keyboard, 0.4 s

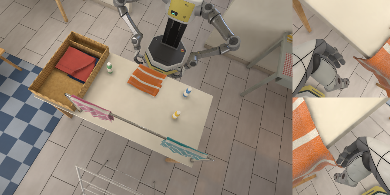R 120 1462 895, 75 55 -38, -66 70 -29, 24, tips 15 31 134, 25 71 135, 7 71 135, -11 71 131. L 395 1443 792, -80 53 28, -25 -72 64, 37, tips 14 -24 134, 25 -78 135, 6 -77 135, -11 -78 132. Base. Camera 2218, 10 93 34, 99 -10 0

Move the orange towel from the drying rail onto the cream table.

R> a11 f2 w5 k3 z8 thumb 0 -5 0 index 0 5 0 middle 0 5 0 ring 0 6 1 L> a2 f6 s1 k2 j2
